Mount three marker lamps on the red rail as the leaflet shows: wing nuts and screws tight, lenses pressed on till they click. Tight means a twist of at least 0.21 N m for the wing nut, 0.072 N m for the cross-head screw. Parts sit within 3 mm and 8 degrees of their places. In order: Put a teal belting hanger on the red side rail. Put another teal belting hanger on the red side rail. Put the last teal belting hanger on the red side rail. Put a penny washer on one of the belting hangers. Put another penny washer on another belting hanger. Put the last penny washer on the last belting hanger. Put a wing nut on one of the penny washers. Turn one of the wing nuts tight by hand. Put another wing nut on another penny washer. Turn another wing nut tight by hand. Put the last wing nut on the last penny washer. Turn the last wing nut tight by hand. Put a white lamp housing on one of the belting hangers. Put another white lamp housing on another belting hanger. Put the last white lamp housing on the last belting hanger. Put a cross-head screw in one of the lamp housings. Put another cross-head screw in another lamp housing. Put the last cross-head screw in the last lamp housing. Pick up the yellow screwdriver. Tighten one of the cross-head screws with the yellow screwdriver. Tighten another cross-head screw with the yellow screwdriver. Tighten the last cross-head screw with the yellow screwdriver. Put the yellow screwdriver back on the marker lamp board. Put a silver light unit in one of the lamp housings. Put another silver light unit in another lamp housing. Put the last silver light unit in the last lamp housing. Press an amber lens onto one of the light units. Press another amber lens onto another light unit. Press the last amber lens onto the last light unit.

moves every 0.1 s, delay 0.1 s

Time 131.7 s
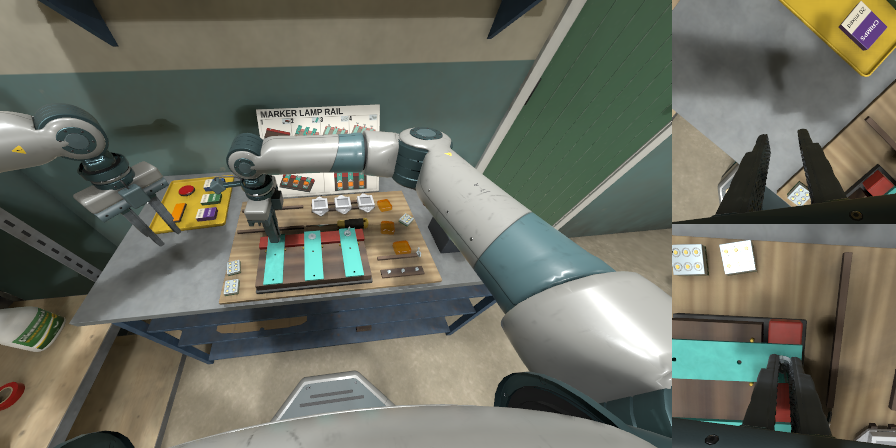C548 R456630351500600500510500600012e541562348 L396610337500600500553500585033e343530272

R502499498500567500500
R502499498499567500500
R502499498499559500528
R502499497499520500500e499501500
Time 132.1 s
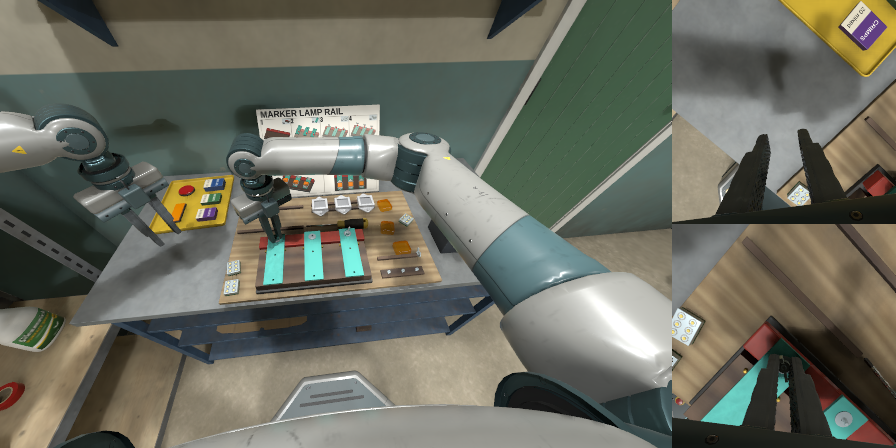C548 R456630351500600500581500558013e541564348 L396611337500600500553500585033e343530271

R501499498500475500500
R501499499500445500500
R501499499500435500500
R501499500500433500500
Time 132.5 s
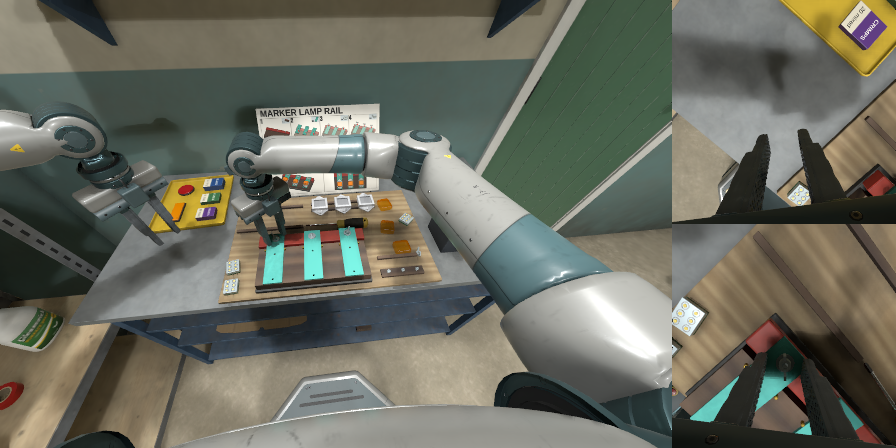C548 R456629350500600500561500579040e541563348 L396610337500600500553500585033e343530272

R501499500500433500500e498494500
R501499499500433500500
R501499499501433500500
R501499499501433500500
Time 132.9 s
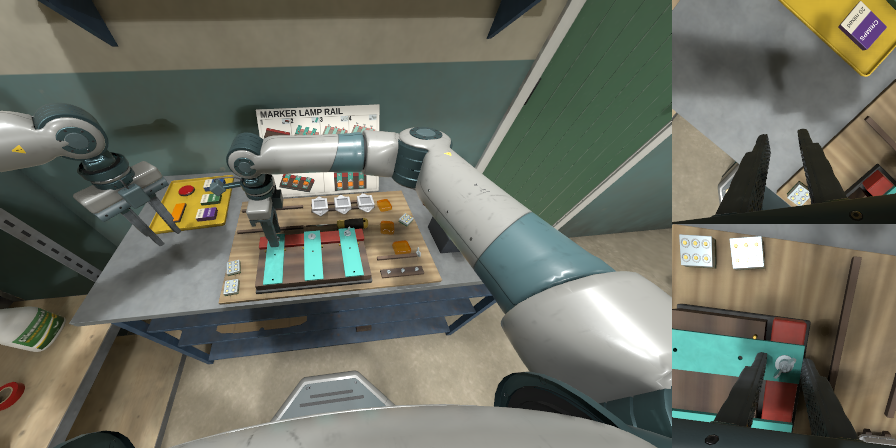C548 R456630350500600500480500598040e541562348 L396610337500600500553500585033e343530272

R501499499500433500500e498495500
R501499499500433500500
R501499499500433500500
R501499499500433500500
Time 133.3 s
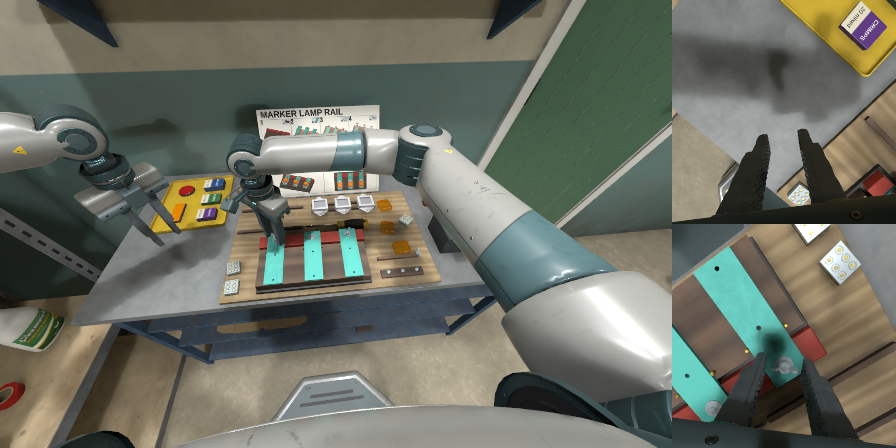C548 R456630350500600500413500550040e541560348 L396611337500600500553500585033e343530272

R501499500500433500500e498496500
R501499500500441501500
R501498500500463501500
R501499499
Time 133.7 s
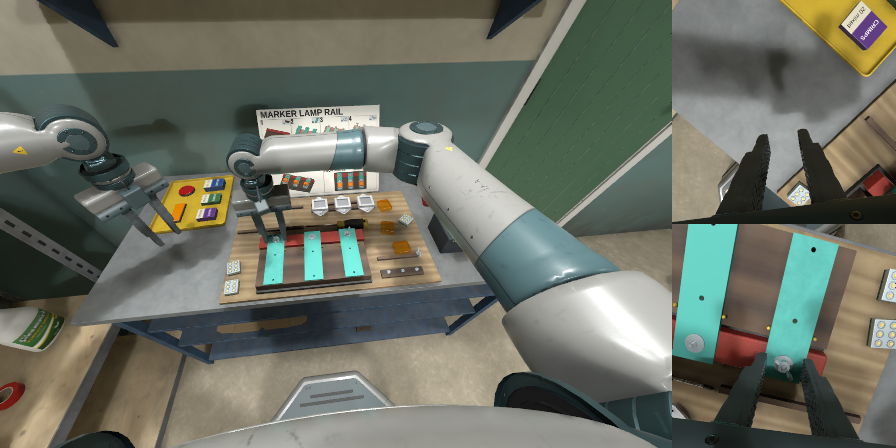C548 R456630351500600500405500469040e541559348 L396611337500600500553500585033e343530272

hold
hold
hold
R501499499500524500469
R501499499500548500500e499500500
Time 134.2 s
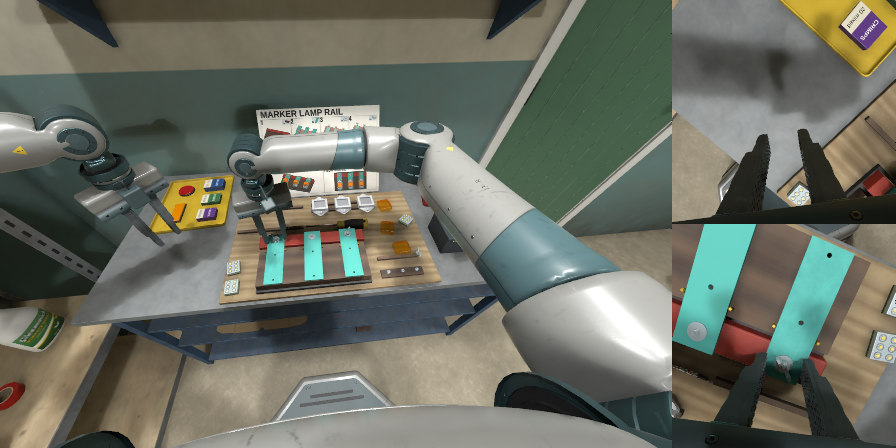C548 R456630351500600500406500467040e541559348 L396611337500600500553500585033e343530272

R501499499500563500500
R501499499500566500500
R501499499500567500500
R501499499500567500500
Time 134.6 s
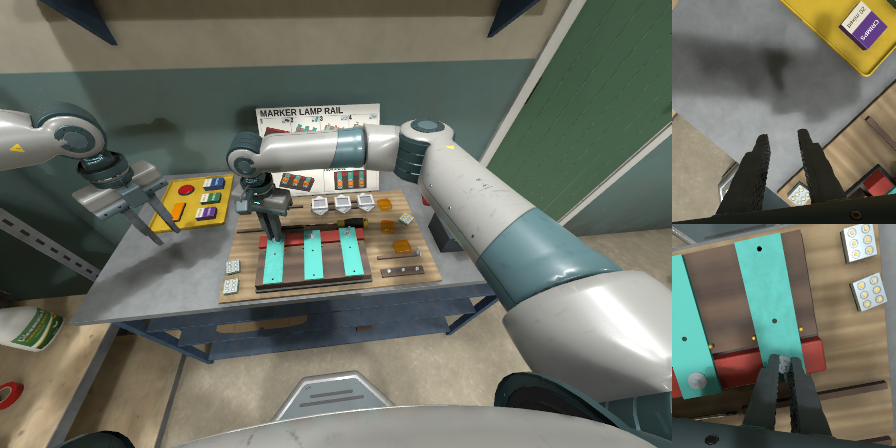C548 R456629350500600500410500543012e541559348 L396610337500600500553500585033e343530271

R502499499500567500500
R502499499500567500500
R502499499500568500500e497505499
R502499498500568500500
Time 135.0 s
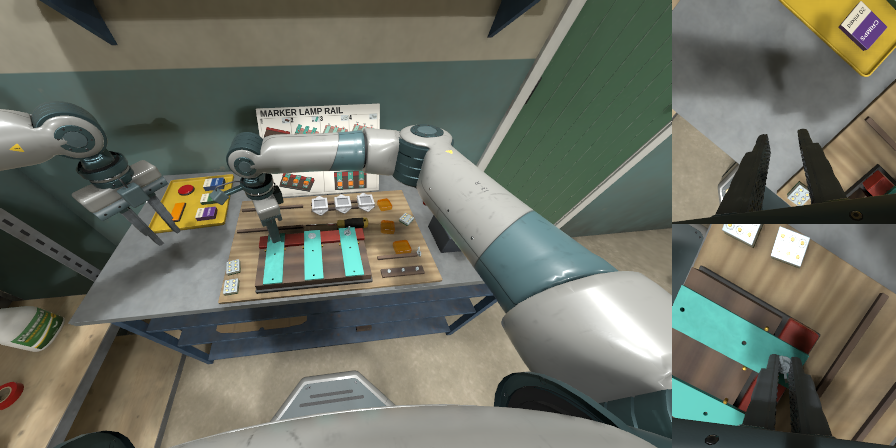C548 R456629351500600500473500596012e541561348 L396610337500600500553500585033e343530271

R502499498499567500500
R502499498499567500500e498506499
R502499498499567500500
R502499498499567500500
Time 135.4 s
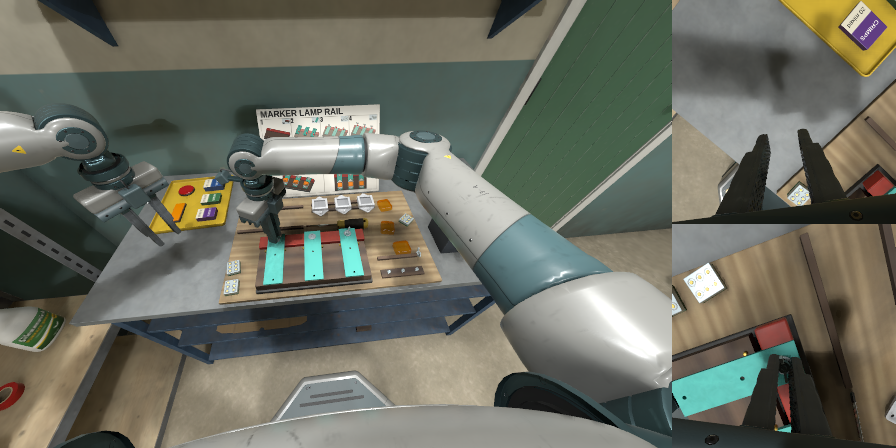C548 R456630351500600501556500583012e541564348 L396611337500600500553500585033e343530271

R502499498499549500528
R502499497499506500500e498499500
R501499498500464500500
R501498499500441500500
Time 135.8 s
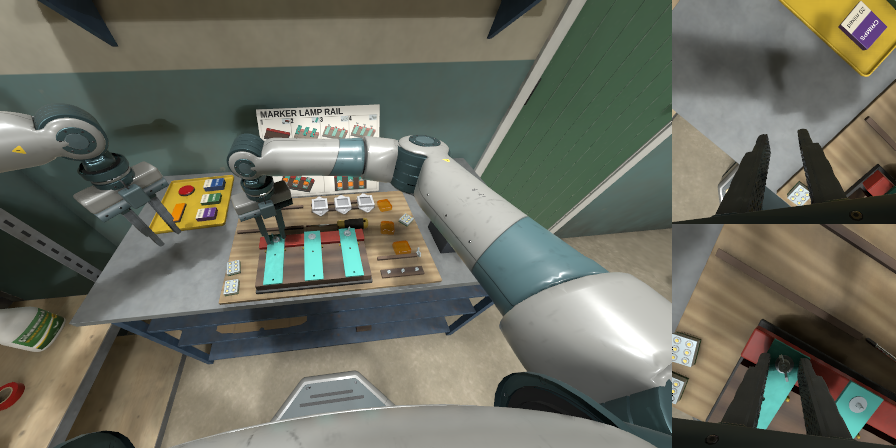C548 R456630350500600500584500555040e541564348 L396610337500600500553500585033e343530272

R500499499500434500500
R501499499500433500500
R501499499500433500500e498494500
R501499499500433500500
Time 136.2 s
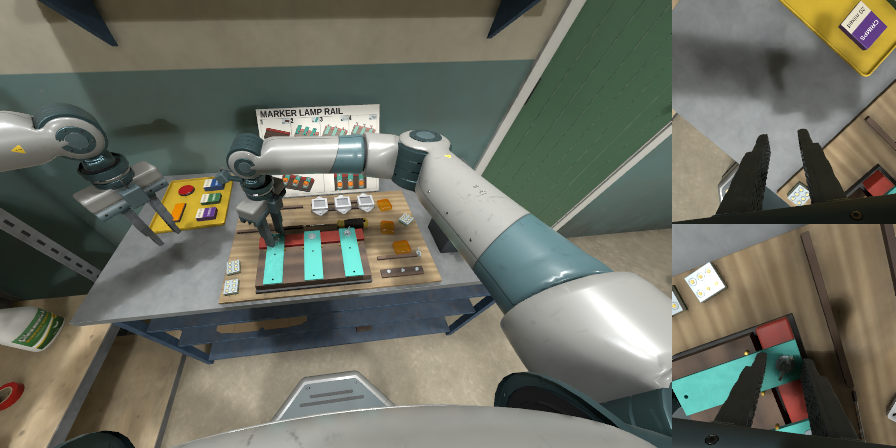C548 R456630350500600500516500599040e541562348 L396610337500600500553500585033e343530272

R501499500501433500500
R501499499501433500500
R501498499500433500500e499495500
R501499499500433500500
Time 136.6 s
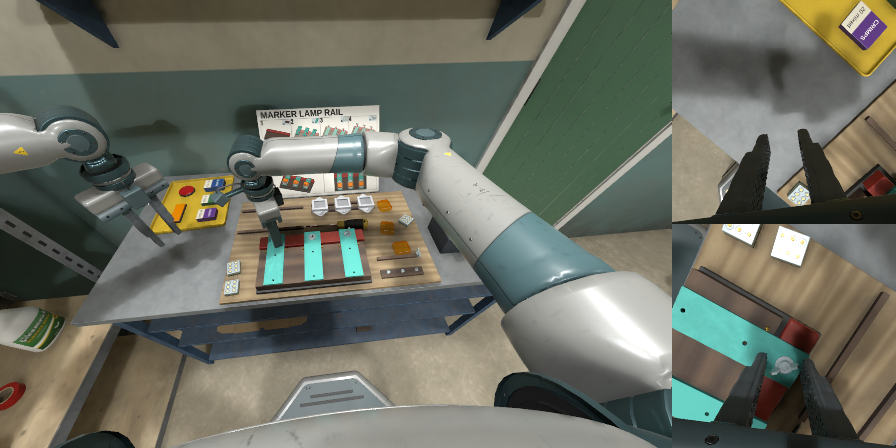C548 R456631350500600500445500584040e541561348 L396611337500600500553500585033e343530272

R501499499500433500500
R501500499500433500500
R501499499500433500469e499496500
R501499500500462501500
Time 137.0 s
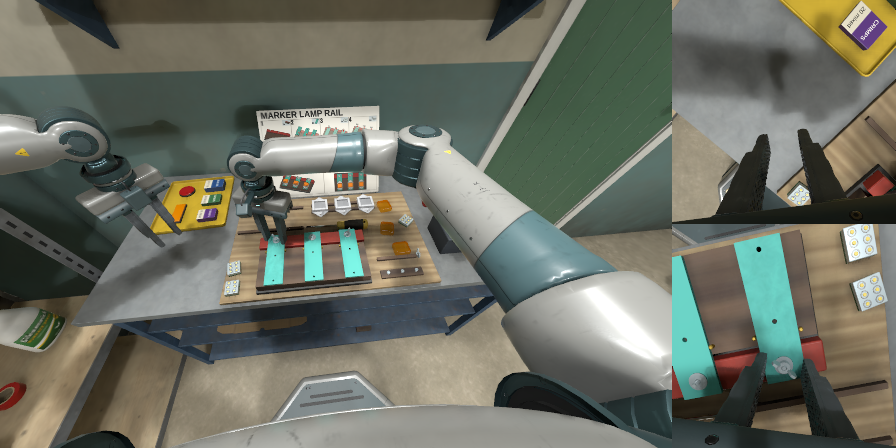C548 R456631350500600500401500513040e541560348 L396612337500600500553500585033e343531272

R501498500500508501500
R501498500500546500500
R501498500501563500500e498502500
R501498500501567500500
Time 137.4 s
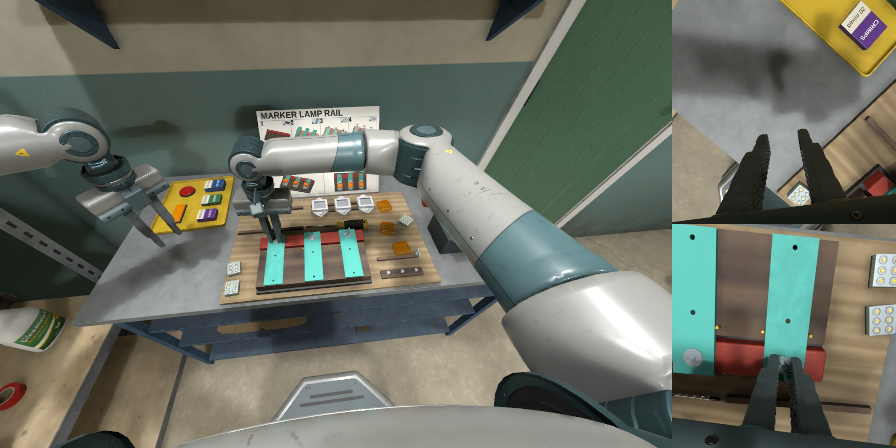C548 R456631350500600499401500515012e541561348 L396612337500600500553500585033e343531272

R501498500500568500500
R502498500500567500500
R502498499500567500500e497504499
R502498499500567500500
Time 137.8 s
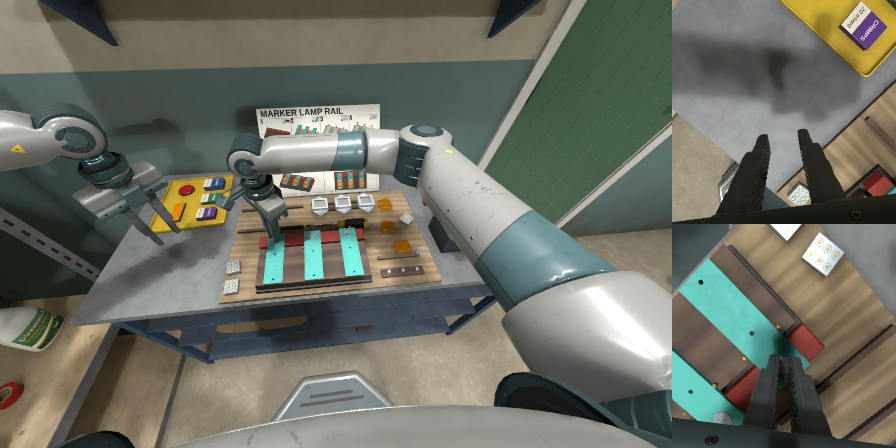C548 R456630350499600500446500584012e541561348 L396610337500600500553500585033e343530271

R502498499500567500500
R503498499499567500500e498503500
R503498498499567500500
R503498498499568500500
